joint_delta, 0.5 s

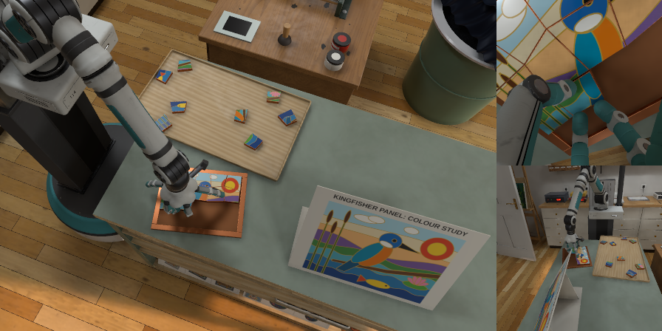R joints 21 40 101 0 39 56, 567 -197 32, 0 0 -100, 22 -98 0, 30, tips 0 -19 148, 112 -36 129, 14 21 149, -14 21 149, -112 -36 129. Torso joints 683. Base. Camera 842 -515 1113, -11 42 -90, 94 34 4

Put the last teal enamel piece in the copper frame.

R500500500500500499519t500488499i500500500m506507499r495505499 B500500500
